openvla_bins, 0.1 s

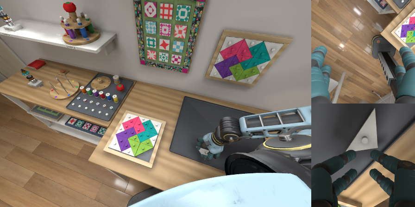R 236 229 607, -11 63 77, 29 76 -58, 21, tips 19 -18 131, 19 19 131, -19 19 131, -19 -19 131. L -516 -58 211, 0 62 79, 93 -28 22, 112, tips 19 66 131, 19 -66 131, -19 -66 131, -19 66 131. Base. Head -21 52. Camera 684, 0 -61 -79

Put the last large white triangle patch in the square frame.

128 130 130 128 128 128 49 128 128 128 128 128 128 128 128 128 128 128 128 128 128 128 128 128 128 255 128 128 128 128 128 128 128 128 128 128 128 128 128 128 128 128 128
